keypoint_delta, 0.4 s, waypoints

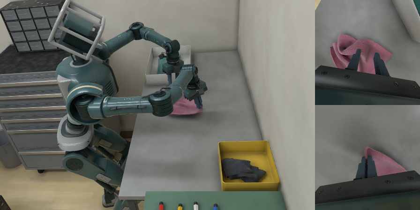R 103 902 1213, 18 98 1, -83 16 -54, 3. L -15 871 1404, -6 100 -4, 85 8 52, 35. Base. Camera 1769, -7 58 81, 99 12 0

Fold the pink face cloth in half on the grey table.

R500500500496501498504500503 L557530519509500493487498513
